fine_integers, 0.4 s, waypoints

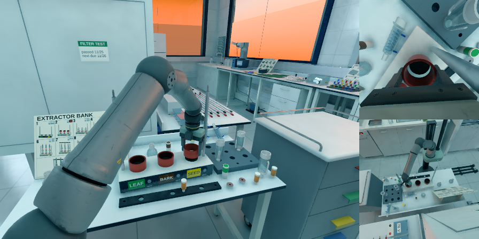R 508 -411 112, 0 0 -100, -71 -71 0, 77. Base. Camera -201 -156 569, 90 -25 -36, -26 -97 1
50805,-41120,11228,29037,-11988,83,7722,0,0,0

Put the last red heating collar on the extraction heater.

50742,-41093,10935,29096,-11839,96,6747,-1,-1,0
